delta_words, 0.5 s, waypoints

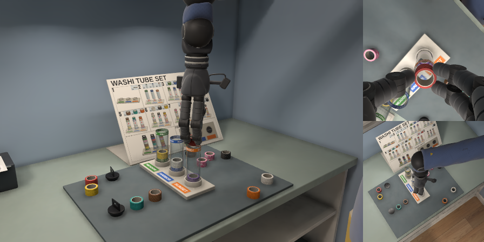R 37 276 781, -1 100 0, -26 0 -97, 24, tips 0 -24 176, 15 23 178, -15 23 178. Base. Camera 442, 0 29 96, 100 -1 0

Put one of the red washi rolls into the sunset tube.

R left 1 down 4 near 1 tipaway 0 close 15t500508497i500494498m500494498 B500500500
